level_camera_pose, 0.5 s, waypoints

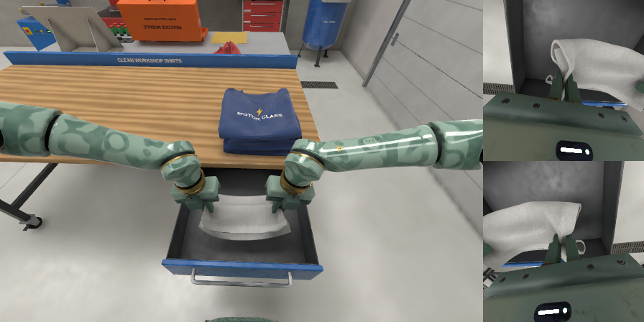R 105 503 259, -14 99 -2, 99 14 -3, 10. L -97 506 263, 16 99 0, 99 -16 -3, 7. Base. Head 0 49. Camera 1335, 0 75 66, 100 0 0
R526626315486599498599514497010 L476626316516599500599484497007 B500500500 E500500

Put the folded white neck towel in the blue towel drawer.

R526650315493600498600507497006 L476650317508600501600492497004
